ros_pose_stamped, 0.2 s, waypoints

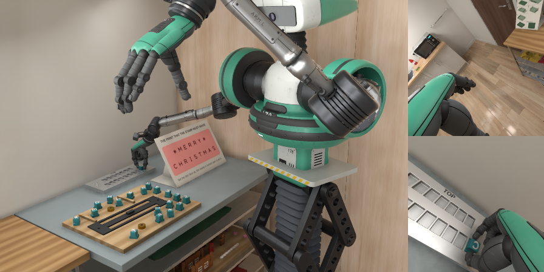R 150 -801 34, -3 5 -100, 34 -94 -6, 14, tips 15 26 124, 15 68 125, 6 43 71, -10 41 65, -21 39 59. L 562 248 575, 0 0 -100, -100 0 0, 96, tips 15 12 123, 21 -106 124, 4 -106 125, -13 -107 122, -28 -104 102. Base. Camera 875 902 728, -51 -81 -29, -84 54 -3
right_pose: {position: {x: 0.1503, y: -0.8012, z: 0.0345}, orientation: {x: -0.984, y: -0.174, z: 0.008, w: 0.027}}
right_gripper: {position: 0.0140}
right_thumb: {thumb_x: 0.0151, thumb_y: 0.0263, thumb_z: 0.1241}
right_index: {index_x: 0.0154, index_y: 0.0675, index_z: 0.1254}
right_middle: {middle_x: 0.0063, middle_y: 0.0429, middle_z: 0.0711}
right_ring: {ring_x: -0.0098, ring_y: 0.0414, ring_z: 0.0647}
right_little: {little_x: -0.0211, little_y: 0.0391, little_z: 0.0593}
left_pose: {position: {x: 0.5616, y: 0.2479, z: 0.5747}, orientation: {x: 0.707, y: -0.707, z: 0.000, w: 0.002}}
left_gripper: {position: 0.0960}
left_thumb: {thumb_x: 0.0151, thumb_y: 0.0120, thumb_z: 0.1231}
left_index: {index_x: 0.0211, index_y: -0.1057, index_z: 0.1242}
left_middle: {middle_x: 0.0040, middle_y: -0.1062, middle_z: 0.1253}
left_ring: {ring_x: -0.0125, ring_y: -0.1069, ring_z: 0.1215}
left_little: {little_x: -0.0281, little_y: -0.1044, little_z: 0.1022}
base: {forward: 0.0000, left: 0.0000, turn_left: 0.000}

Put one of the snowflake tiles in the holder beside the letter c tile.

right_pose: {position: {x: 0.1504, y: -0.8013, z: 0.0411}, orientation: {x: -0.984, y: -0.174, z: 0.008, w: 0.027}}
right_gripper: {position: 0.0142}
right_thumb: {thumb_x: 0.0156, thumb_y: 0.0259, thumb_z: 0.1242}
right_index: {index_x: 0.0154, index_y: 0.0672, index_z: 0.1254}
right_middle: {middle_x: 0.0063, middle_y: 0.0429, middle_z: 0.0725}
right_ring: {ring_x: -0.0098, ring_y: 0.0412, ring_z: 0.0655}
right_little: {little_x: -0.0208, little_y: 0.0393, little_z: 0.0598}
left_pose: {position: {x: 0.5618, y: 0.2481, z: 0.5746}, orientation: {x: 0.707, y: -0.707, z: 0.000, w: 0.002}}
